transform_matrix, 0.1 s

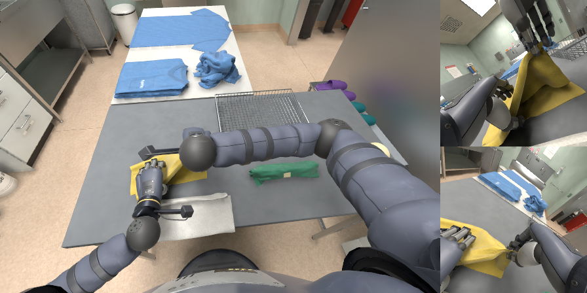R 448 49 964, 11 10 -99, 99 1 11, 1, tips 15 37 125, 22 51 126, 4 54 125, -13 47 121, -28 49 109. L 423 151 879, 56 -2 -83, -82 -12 -55, 52, tips 15 -13 124, 21 -80 125, 4 -80 125, -13 -80 122, -28 -83 109. Base. Head -6 54. Camera 123 -7 1441, 58 -6 -81, -10 -99 0
right matrix: -0.016 0.994 0.106 0.448 0.995 0.006 0.098 0.049 0.097 0.107 -0.990 0.964; gripper: 0.001; thumb: 0.015 0.037 0.125; index: 0.022 0.051 0.126; middle: 0.004 0.054 0.125; ring: -0.013 0.047 0.121; little: -0.028 0.049 0.109
left matrix: 0.091 -0.823 0.561 0.423 -0.992 -0.124 -0.022 0.151 0.088 -0.554 -0.828 0.879; gripper: 0.052; thumb: 0.015 -0.013 0.124; index: 0.021 -0.080 0.125; middle: 0.004 -0.080 0.125; ring: -0.013 -0.080 0.122; little: -0.028 -0.083 0.109
base: 0.000 0.000 0.000
head: -0.102 0.948

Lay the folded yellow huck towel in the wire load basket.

right matrix: -0.017 0.994 0.106 0.448 0.995 0.006 0.098 0.049 0.097 0.107 -0.990 0.964; gripper: 0.000; thumb: 0.019 0.072 0.109; index: 0.019 0.030 0.116; middle: 0.005 0.047 0.121; ring: -0.013 0.047 0.122
left matrix: 0.091 -0.823 0.561 0.431 -0.992 -0.125 -0.023 0.152 0.088 -0.554 -0.828 0.879; little: -0.027 -0.083 0.109
head: -0.105 0.947
